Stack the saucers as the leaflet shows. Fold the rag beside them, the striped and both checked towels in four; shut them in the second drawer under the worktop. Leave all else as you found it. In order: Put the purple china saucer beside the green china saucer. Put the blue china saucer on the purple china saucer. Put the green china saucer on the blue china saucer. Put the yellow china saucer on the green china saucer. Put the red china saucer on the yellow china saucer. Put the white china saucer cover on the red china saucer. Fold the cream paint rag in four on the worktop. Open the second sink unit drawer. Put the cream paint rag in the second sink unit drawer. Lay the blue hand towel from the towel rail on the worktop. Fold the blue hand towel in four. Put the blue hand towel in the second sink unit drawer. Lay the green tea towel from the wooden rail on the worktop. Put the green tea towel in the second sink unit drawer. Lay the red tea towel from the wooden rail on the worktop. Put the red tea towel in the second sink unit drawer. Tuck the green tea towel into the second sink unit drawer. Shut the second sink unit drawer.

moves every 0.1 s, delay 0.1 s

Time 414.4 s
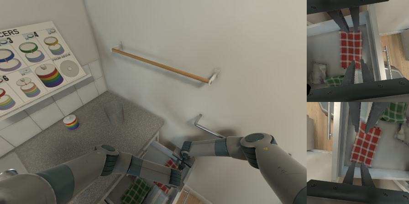C542 R542737350494599511420489558020e592608307 L525739324503597524581512442020e448634311 E510542

R496483504501500501500 L495482500
R497485503501500501500 L496484500501500501500
R498487502501500501500 L496487500
R498490502 L497491499500500501500
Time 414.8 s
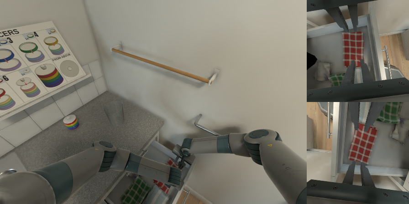C542 R541732352493599512420487558020e594604308 L524734324502597525580513442020e446632314 E510542

L498494499
hold
hold
hold
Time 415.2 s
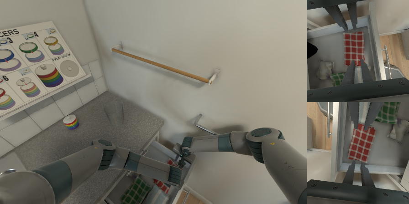C542 R541730353492599512420486558020e595604308 L523732324501597525580514442020e445632314 E510542

B500500501
B497498508
B493495522
B488492539
B483490552
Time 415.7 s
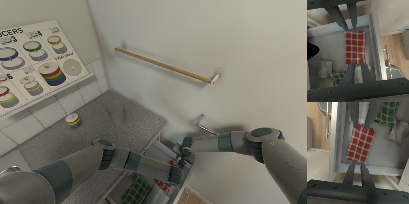C542 R541731352492599512420486558020e593603308 L523732323501597525580514442020e444631311 E510542

B480487562
B479486567
B478485569
B479486567
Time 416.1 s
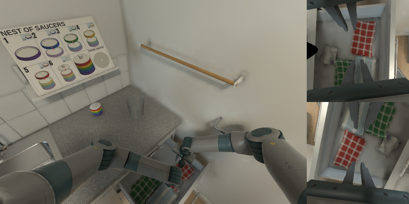C542 R541730353492599512420486558020e593604309 L523732324501597525580514442020e444632312 E510542

B481487561
B485490549
B489493535
R500499499500500501500 B494496520
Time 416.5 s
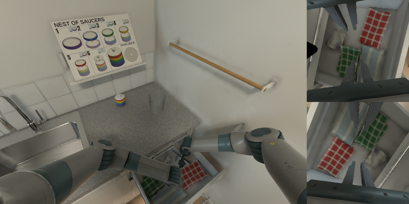C542 R541730353492599512420486558020e594604309 L523732324501597525580514442020e445632314 E510542

hold
hold
hold
hold
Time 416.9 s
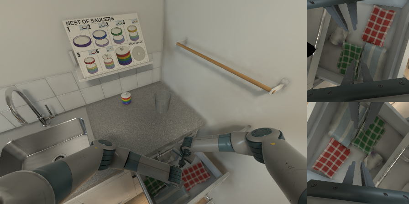C542 R541730352491599512420486558020e595604308 L523732324501597525580514442020e445632314 E510542

hold
R499499498
R500504499e498506500 L500504499e501505500
R500513499e498515500 L500513500e501513500
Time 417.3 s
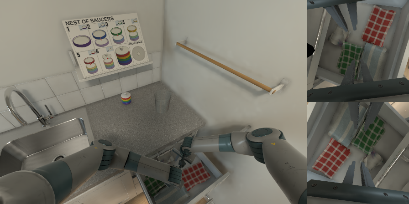C542 R541730352491599512420486558020e595604308 L523732324501597525580514442020e446632314 E510542

R500522499e498523500 L500522500e501522500
R499527499e497529500 L499527500e501527500
R499527499e498530500 L500528499e501528500
R499523499e499526500 L500523499e500525501
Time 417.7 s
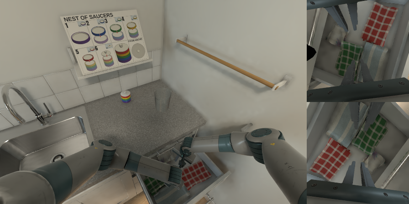C542 R541731352491599512420486558020e595605308 L523732324501597525580514442020e446633314 E510542

R499514499e500517501 L500515499e500517501
R500506499
hold
L499500499
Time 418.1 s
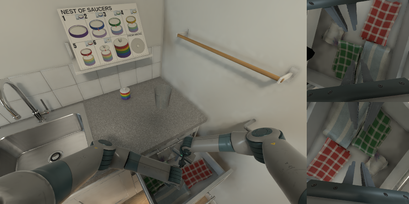C542 R541730352491599512420486558020e595603308 L523732324501597525580514442020e446632314 E510542

hold
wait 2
R494500497501502504497 L495499500501502501500
R487502495502503508493 L491500500501504502495
R480504491502506514500 L485501501502506503500
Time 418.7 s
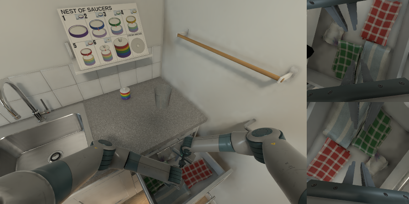C542 R540730352489599513421484559013e596604307 L523732324501597525580515441019e445631314 E510542

R475505489503507517496 L482501501503507504497
R472505488504508520500 L479501502504508504500
R471505488504508521500 L478501502504509504500
R471505489504509521500 L477502503503509504500
